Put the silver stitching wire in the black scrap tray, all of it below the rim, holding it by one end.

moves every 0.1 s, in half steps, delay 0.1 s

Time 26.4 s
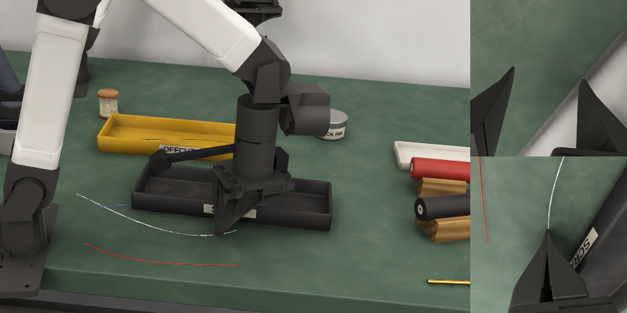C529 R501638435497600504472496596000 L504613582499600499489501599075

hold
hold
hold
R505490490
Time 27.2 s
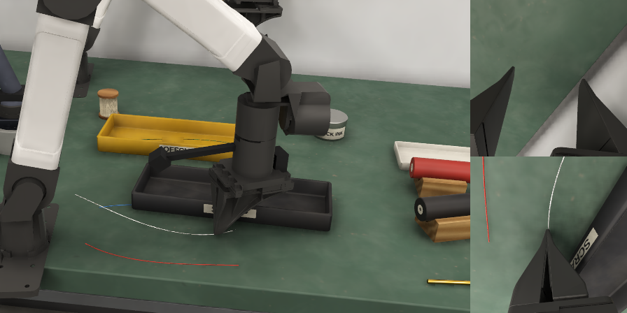C529 R501636435496600503472496596000 L504613582499600499489501599075

hold
hold
hold
hold
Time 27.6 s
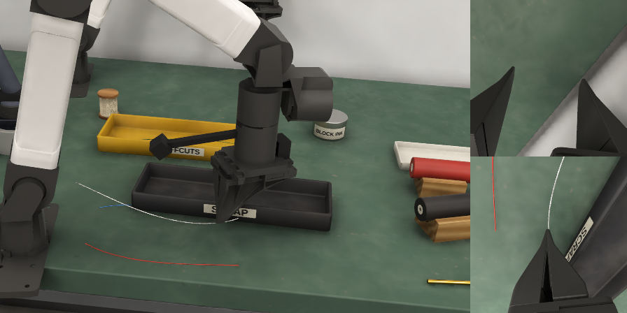C529 R501632435497600503472497596000 L504613582499600499489501599075

hold
hold
R511466498499500490500
R517442501501500483500
R529412508505500473500
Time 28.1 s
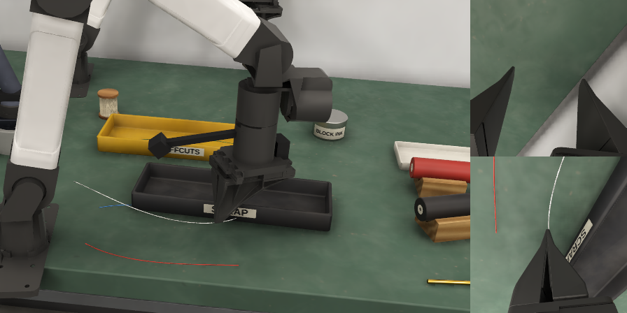C529 R501631435497600503472497596000 L504613582499600499489501599075

R544390519509500465500
R565392535510500458500
R581408553513500455500
R590434569513500458500
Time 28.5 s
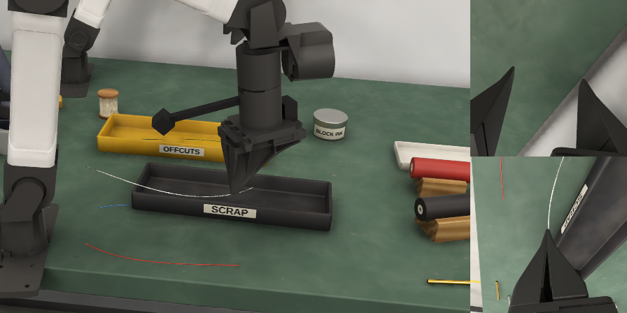C529 R509617438515599506470498596000 L504613582499600499489501599075

R601454578515502460500
R604464575513502461500
R603476568514504465500
R588486555511504471500
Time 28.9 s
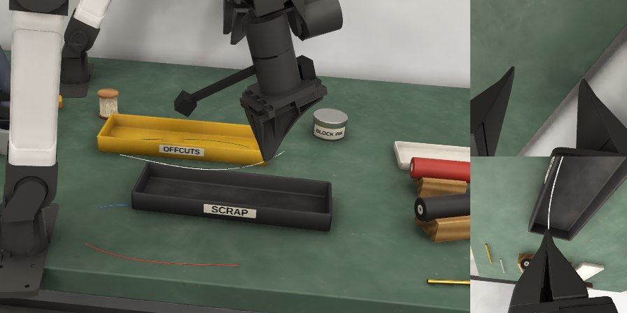C529 R522611449534593513469498595000 L504613582499600499489501599075

R569492543509504478500
R550492531
hold
R526494514
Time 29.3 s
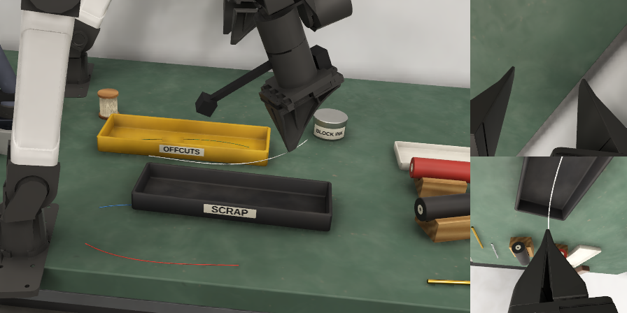C529 R527610452539591515469498595000 L504613582499600499489501599075

hold
hold
R518518508499502501500
R520538507497504508500
R524564508494506517500
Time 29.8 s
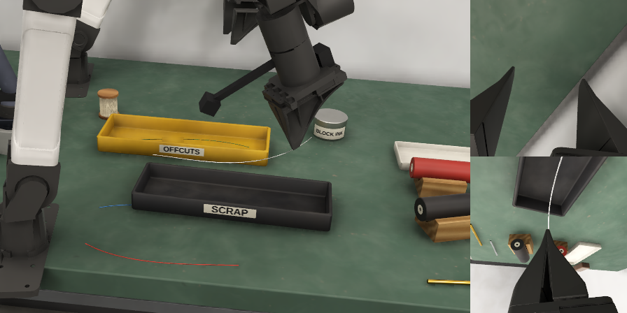C529 R528611453539591515470498595000 L504613582499600499489501599075

R524582508492506524500
R522588507492508527500
R515588505490508528500
R508578503492506524500
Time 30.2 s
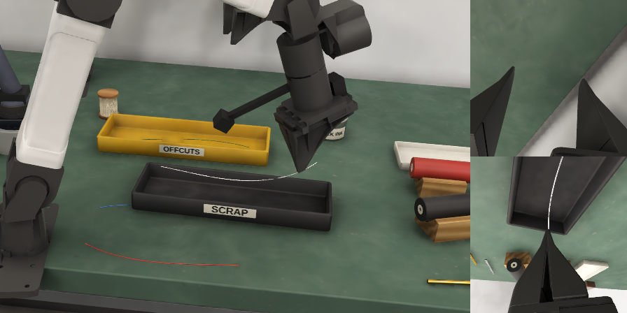C529 R532624454528595511472497596000 L504613582499600499489501599075

R504568502492506518500
R500554500492504512500
R500540500494504508500
R504526502496502504500
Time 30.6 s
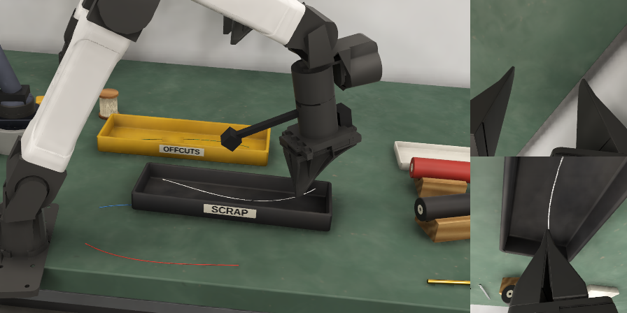C529 R531632453520598508474497596000 L504613582499600499489501599075

R506518503
hold
hold
R507516505
R507520505497502500522
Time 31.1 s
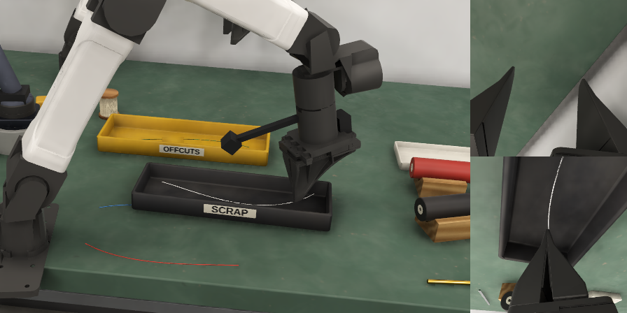C529 R531633453519598508474497596000 L504613582499600499489501599075

hold
R506520503
hold
R504512502499502501504
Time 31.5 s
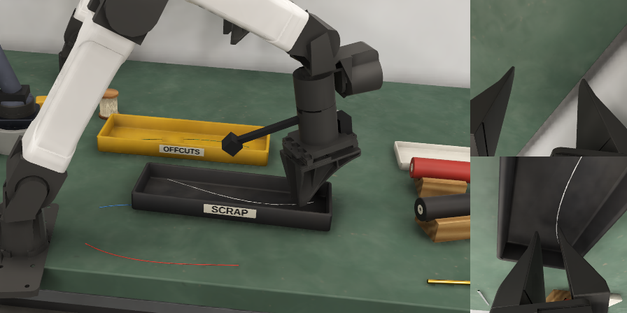C529 R532634454519598508474497596026 L504613582499600499489501599075

R500496500
R497474500499502501507
R492444497499502499500
R485412495500504494518
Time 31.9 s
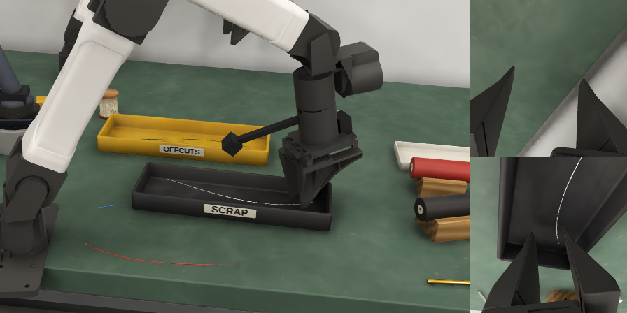C529 R531633453518598508474497596033 L504613582499600499489501599075

R478386493502508482500
R468366491506512471516
R464360490507516461500
R457378488506518462508
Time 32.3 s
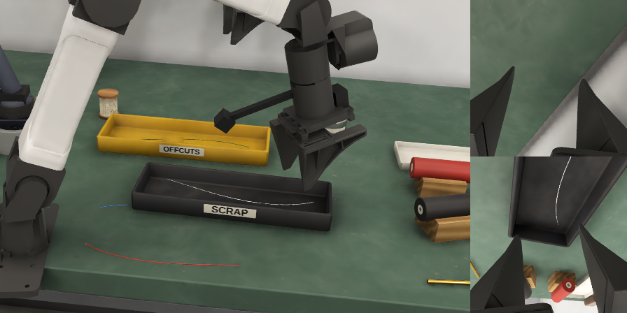C529 R528617453529595509477497597067 L504613582499600499489501599075

R461408490504518469500
R472436493502516476500
R485462495502512485500
R492482497
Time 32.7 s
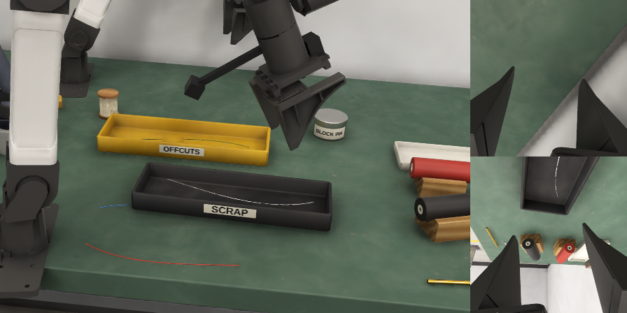C529 R523604451542590510482498598075 L504613582499600499489501599075

hold
hold
hold
hold
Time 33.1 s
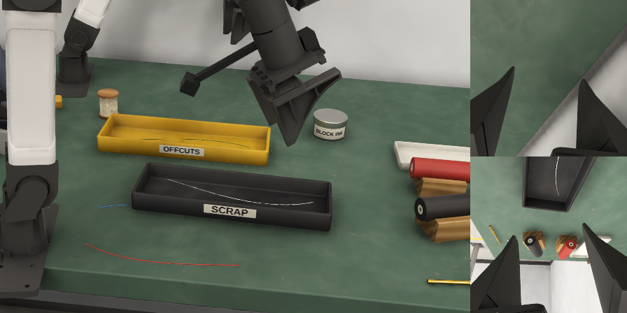C529 R522604451542590509483498599075 L504613582499600499489501599075

hold
hold
hold
hold
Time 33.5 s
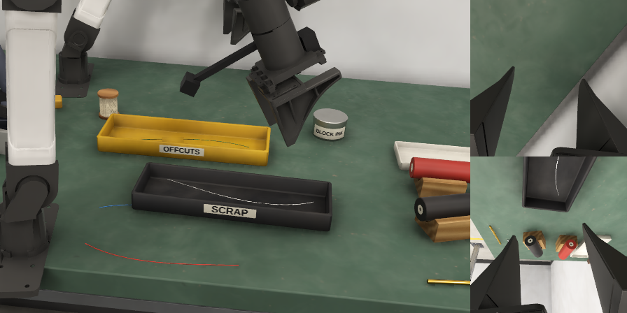C529 R522604451542590509484498599075 L504613582499600499489501599075

hold
hold
hold
hold
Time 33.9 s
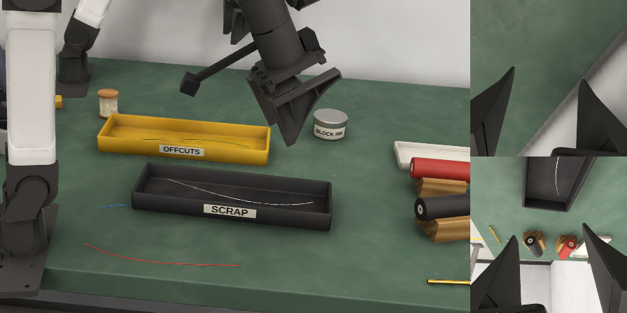C529 R522604451542590509484498599075 L504613582499600499489501599075

done
